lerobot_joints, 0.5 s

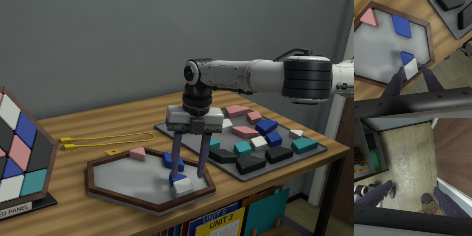R joints -40 125 36 75 118 -88 6, 483 -473 226, 0 0 -100, 0 -100 0, 128. L joints 69 122 -85 112 -84 73 -25, 191 586 65, 0 0 -100, -25 -97 0, 53. Torso joints 328. Base. Camera -821 1101 692, 83 -39 -39, -37 -92 11
{"right_j1.pos": -40.1, "right_j2.pos": 125.0, "right_j3.pos": 36.0, "right_j4.pos": 74.8, "right_j5.pos": 117.6, "right_j6.pos": -88.1, "right_j7.pos": 6.4, "right_grip.pos": 100, "left_j1.pos": 68.7, "left_j2.pos": 122.2, "left_j3.pos": -85.3, "left_j4.pos": 112.0, "left_j5.pos": -84.1, "left_j6.pos": 73.4, "left_j7.pos": -25.2, "left_grip.pos": 41, "t1.pos": 327.9, "forward.pos": 0.0, "left.pos": 0.0, "turn_left.pos": 0.0}

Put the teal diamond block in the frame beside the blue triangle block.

{"right_j1.pos": -40.1, "right_j2.pos": 125.0, "right_j3.pos": 36.0, "right_j4.pos": 74.8, "right_j5.pos": 117.6, "right_j6.pos": -88.1, "right_j7.pos": 6.3, "right_grip.pos": 100, "left_j1.pos": 68.4, "left_j2.pos": 111.7, "left_j3.pos": -78.0, "left_j4.pos": 123.2, "left_j5.pos": -87.7, "left_j6.pos": 78.9, "left_j7.pos": -23.1, "left_grip.pos": 45, "t1.pos": 327.8, "forward.pos": -0.2, "left.pos": 0.0, "turn_left.pos": 0.0}
